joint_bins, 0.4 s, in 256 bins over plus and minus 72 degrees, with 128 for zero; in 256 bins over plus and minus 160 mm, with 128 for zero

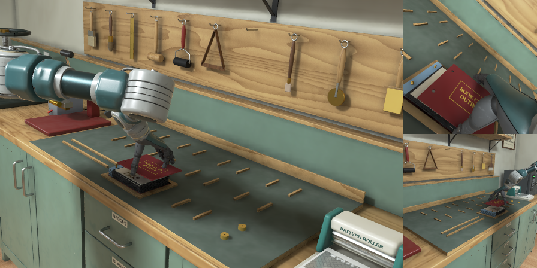R joints 83 96 -110 129 34 -53 80, 398 -369 87, 1 4 -100, 92 -40 -1, 96, tips 17 -11 123, 24 127 113, 4 122 122, -15 127 112, -27 76 109. Torso joints 710. Base. Camera -762 -842 612, 92 24 -31, 28 -96 6

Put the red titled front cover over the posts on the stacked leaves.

126 121 127 127 123 126 137 255 128 128 128 128 128 128 128 128 128 128 128 128 128 128 128 128 128 128 128
